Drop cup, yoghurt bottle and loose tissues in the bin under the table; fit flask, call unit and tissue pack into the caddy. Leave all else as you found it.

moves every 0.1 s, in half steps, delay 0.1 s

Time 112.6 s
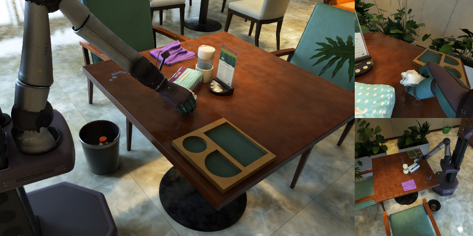C538 R521656472543586528576482438009t523532626i521559626m504553623r488548617l475552607e416557451

hold
Ri499489496
Ri499489495
hold
Ri499489496
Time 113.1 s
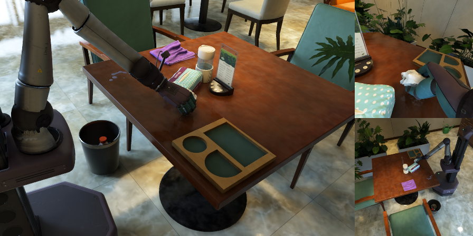C538 R521656472543586528576482438008t523532626i521558625m504553622r488548617l475552607e416557451

hold
hold
hold
hold
hold
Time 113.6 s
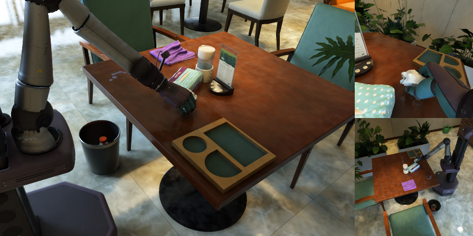C538 R521656472543586528576482438008t523532626i521558625m504553622r488548617l475552607e416557451

hold
hold
hold
hold
hold
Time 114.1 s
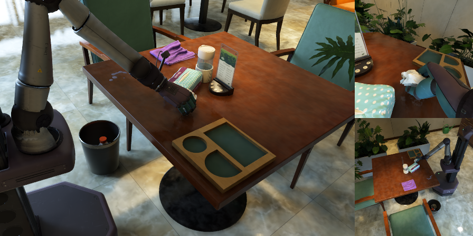C538 R521656472543586528576482438008t523532626i521558625m504553622r488548617l475552607e416557451

hold
hold
hold
hold
hold
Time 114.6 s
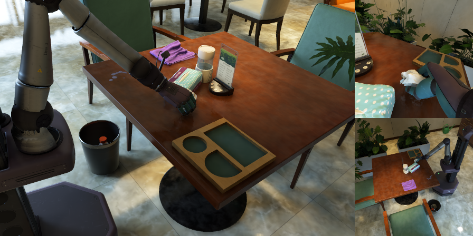C538 R521656472543586528576482438008t523532626i521558626m504553622r488548617l475552607e416557451

hold
hold
hold
hold
hold
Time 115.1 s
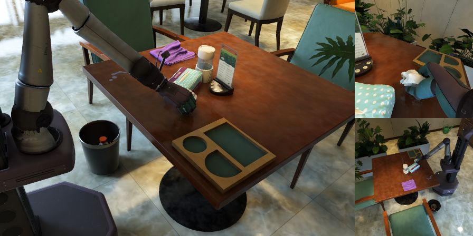C538 R521656472543586528576482438008t523532626i521558626m504553622r488548617l475552607e416557451

hold
hold
hold
hold
hold
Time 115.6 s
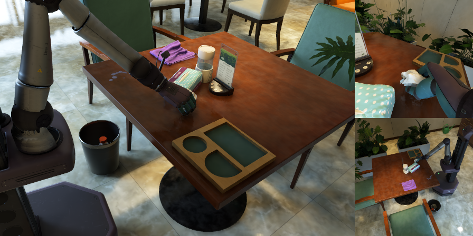C538 R521656472543586528576482438008t523532626i521558626m504553622r488548617l475552607e416557451

hold
hold
hold
hold
hold
